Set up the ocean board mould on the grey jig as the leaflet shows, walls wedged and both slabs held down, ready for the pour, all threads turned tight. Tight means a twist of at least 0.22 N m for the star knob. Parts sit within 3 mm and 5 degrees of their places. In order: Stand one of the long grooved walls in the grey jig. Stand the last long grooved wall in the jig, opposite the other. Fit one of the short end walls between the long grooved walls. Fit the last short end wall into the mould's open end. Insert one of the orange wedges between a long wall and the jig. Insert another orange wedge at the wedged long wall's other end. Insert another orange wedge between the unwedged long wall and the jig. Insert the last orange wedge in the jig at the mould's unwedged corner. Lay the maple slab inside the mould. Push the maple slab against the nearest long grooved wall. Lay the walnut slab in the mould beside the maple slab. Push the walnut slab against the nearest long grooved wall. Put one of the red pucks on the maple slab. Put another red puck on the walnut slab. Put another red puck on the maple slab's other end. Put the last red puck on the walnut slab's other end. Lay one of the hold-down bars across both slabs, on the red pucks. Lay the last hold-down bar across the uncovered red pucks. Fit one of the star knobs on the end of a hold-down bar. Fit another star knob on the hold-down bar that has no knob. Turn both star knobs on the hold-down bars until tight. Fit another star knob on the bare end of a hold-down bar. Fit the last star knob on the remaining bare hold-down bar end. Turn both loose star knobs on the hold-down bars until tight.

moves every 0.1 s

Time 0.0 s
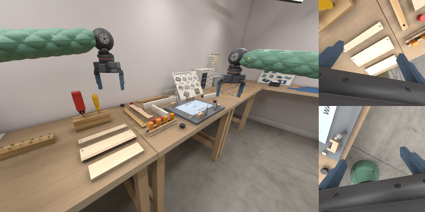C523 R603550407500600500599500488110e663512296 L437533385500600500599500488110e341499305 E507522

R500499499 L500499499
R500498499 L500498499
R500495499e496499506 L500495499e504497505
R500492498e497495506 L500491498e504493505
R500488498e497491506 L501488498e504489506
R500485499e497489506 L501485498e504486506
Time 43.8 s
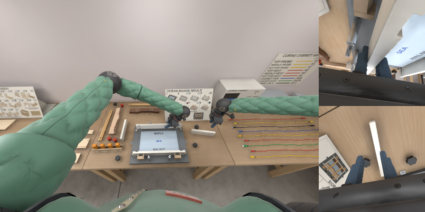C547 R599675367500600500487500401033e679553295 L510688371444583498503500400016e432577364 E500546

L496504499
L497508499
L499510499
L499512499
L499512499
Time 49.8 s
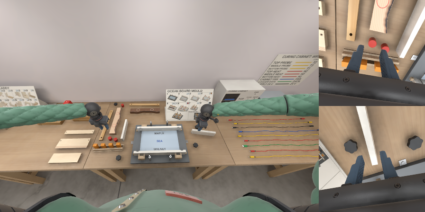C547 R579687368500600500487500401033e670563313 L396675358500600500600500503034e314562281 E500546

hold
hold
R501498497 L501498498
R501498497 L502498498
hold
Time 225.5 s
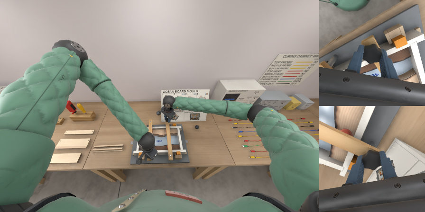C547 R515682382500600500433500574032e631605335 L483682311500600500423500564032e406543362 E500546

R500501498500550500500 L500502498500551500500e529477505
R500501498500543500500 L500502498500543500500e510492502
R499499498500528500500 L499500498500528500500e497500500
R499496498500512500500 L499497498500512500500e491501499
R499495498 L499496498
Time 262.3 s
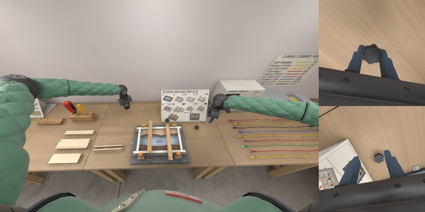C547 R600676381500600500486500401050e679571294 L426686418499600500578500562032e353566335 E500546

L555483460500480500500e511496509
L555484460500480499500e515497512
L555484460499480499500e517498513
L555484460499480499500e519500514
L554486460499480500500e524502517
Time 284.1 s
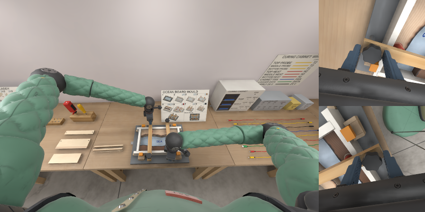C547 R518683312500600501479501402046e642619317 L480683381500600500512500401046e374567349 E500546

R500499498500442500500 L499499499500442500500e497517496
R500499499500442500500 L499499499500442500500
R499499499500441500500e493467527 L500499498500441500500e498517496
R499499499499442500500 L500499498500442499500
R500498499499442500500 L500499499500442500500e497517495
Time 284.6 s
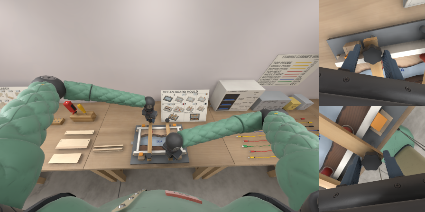C547 R518683312500600501575501434046e639603330 L480683381500600500592500461046e371575346 E500546

R500499499500441500500 L499499499500441500500
R500498499500442500500 L500498499501442500500e499515496
R500499499500443499500e485465525 L500499498501443500500
R499498499500450499500 L501498499500450500500
R500499499500459500460 L499499499500459500460
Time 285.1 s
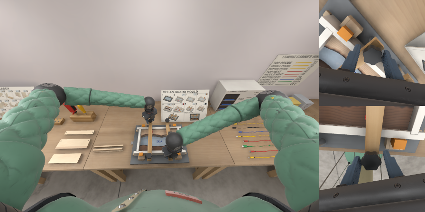C547 R518683312500600501591500540046e632587342 L480683381500600500574500567046e369582342 E500546

R500499498500476500460 L500499499501476500460
R500499498500492500460 L500499498501492500460
R500498498500499500460 L500498498500499500468
hold
hold
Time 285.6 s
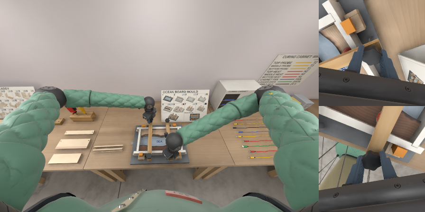C547 R518683312500600500581500559032e630584344 L480683381500600500558500582032e368585341 E500546

R500499499500506500500 L500498498500506500500
R500499499500525500500e508510492 L500499498500526500500e506492506
R500499499500544500500 L500499498500547500500
R501499499500553500500 L500499497500557500500e507486508
R501499499500556500500 L499499497500560500500
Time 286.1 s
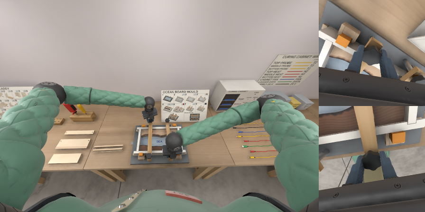C547 R518684312500600500600500500032e634592338 L480684381500600500596500530032e370580343 E500546

R501499499500556500500 L499499497500561500500e508486508
R501499499500556500500 L498499497500561500500
R501499499500556500500e511525478 L498499497500560500500e509486508
R501499499500555500500 L498499497500559501500
R501499499500555500500 L497499497500559501500e508486507
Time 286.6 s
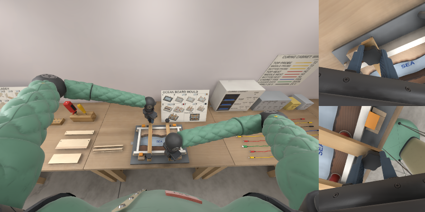C547 R518684312500600500561500420032e640608326 L481684381500600500578500438032e372572347 E500546

R501499499500555500500 L497499497500559501500
R501499499500554501500 L497499498500559501500e509487507
R501499499500553500500 L497499498500557501500
R501499499500553500500e505522478 L496499498500557501500e509488506
R501499499500554500500 L496499499500557501500e509488506
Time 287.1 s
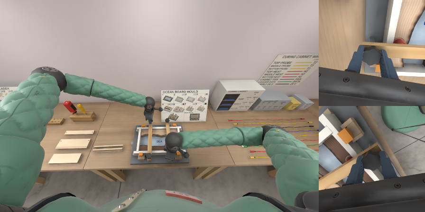C547 R517684312500600500459500409032e642622314 L481684381500600500476500403032e376565350 E500546

R501499498500554500500 L496499499500558501500e509487506
R501499498500553500500 L496499499500558501500e508490505
R501499498500553500500 L497499500501557500500e509491505
R501499498500553500500 L497499500501557500500
R501499498500553500500 L497499500501557500500e509490505
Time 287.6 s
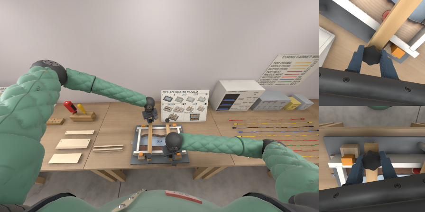C547 R518684312500600500401500483032e642635301 L480684381500600500404500470032e379559352 E500546

R501499498500552500500 L497499500501556500500
R501499498500552500500 L498499500501556500500
R500499498500552500500e492523473 L498499500501556500500e509493504
R500499498500554500500 L498499500500558500500
R500499498500553500500 L499499500500554500500e510493505
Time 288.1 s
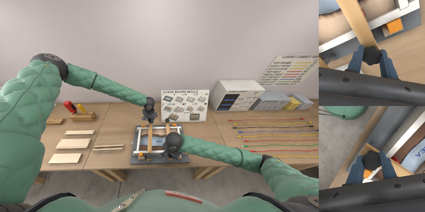C547 R518684313500600500430500571032e639649286 L480684381500600500424500565032e383553354 E500546

R500499498500555500500 L499499500500549500500
R500499498500554500500 L499499500500539500500
R500499498500545500500 L499499500500520500500
R500499498500531500500
R500499499500515500500
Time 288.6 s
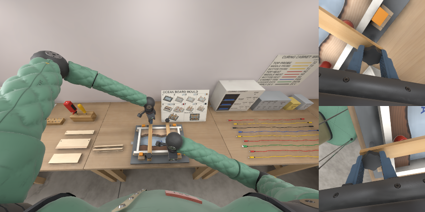C547 R518684313500600500500500600032e632661269 L480684381500600500460500591032e385550355 E500546

hold
hold
R500499499500499500514 L500499499500500500514
hold
hold
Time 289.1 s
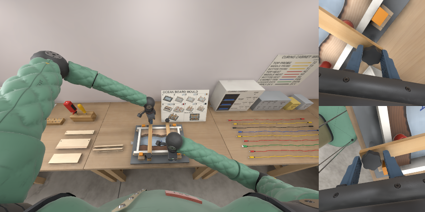C547 R518684313500600500501500600046e631662268 L480684381500600500460500591045e384550355 E500546

hold
R499498498500497500500 L500498499500497500500
R499498498500479500500e508487521 L499498499501479500500e501504500
R499499499500458500500 L499498499501459500500
R500499500500447500500e511483525 L499499499500447500500e496512498
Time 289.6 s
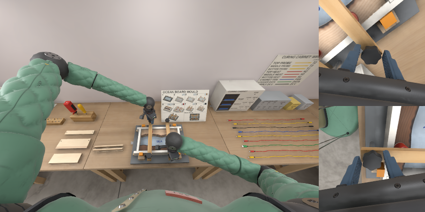C547 R518684313500600500462500592046e634657275 L480684382500600500427500569046e383551355 E500546

R500499499500445500500e515471539 L500499499500444500500
R499499498500444500500 L500499498500444500500
R500498501501443500500 L500499498500444500500e494515497
R499499499500445500500 L500499499501445500500e497514498
R500497498499444500500 L499498498501444500500e497512498
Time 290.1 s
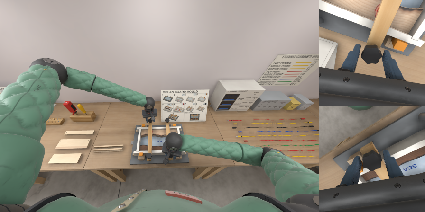C547 R518684312500600501404500526046e641643293 L480684381500600500401500484046e380557353 E500546

R500498498499444500500 L499498498500444500500
R500499499500445500500 L500499499500444500500e495514497
R499498499500445500500 L500499499501444500500
R499498499500444500500 L499499498500444500500e497516497
R499499499499444500500 L499499499500445500500
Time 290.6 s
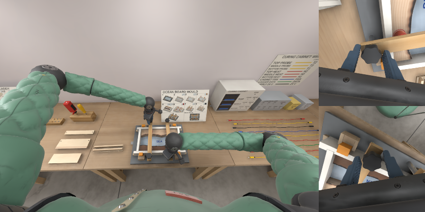C547 R518684312500600501434501425046e643629308 L480684381500600500471500404046e376563350 E500546

R500499499499444500500e500469528 L500498499500444500500e497515497
R500499499500442500500 L500499498501442500500
R500498499500441500500 L500498499501441500500e496515496
R499499498499442500500 L499499498500441500500
R499498499499442500500 L499498499500442499500e497515496
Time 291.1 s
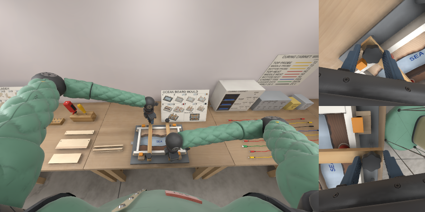C547 R518684312500600500533500406046e641614321 L480684381500600500569500428046e373570348 E500546

R499499499500442500500 L500500499500442500500
R500498499500441500500e492466526 L500499499501441500500e499517496
R500499499500442500500 L500499498500441500500
R500498499500442500500 L500498499500441500500e498517495
R500499498500442499500 L499499499500442500500
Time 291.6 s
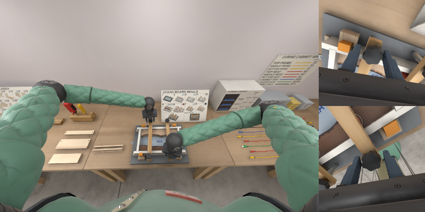C547 R518684312500600501599501483046e637598333 L480684381500600500597501526046e370578344 E500546

R500498499500443499500 L500498499501443500500e499518495
R499499499499449500500 L500499498501449500500
R500499499499460500460e487472518 L500499499501460500460e501512497
R500499499500478500460 L500499498500478500460
R500498499500493500460 L500498499500493500460
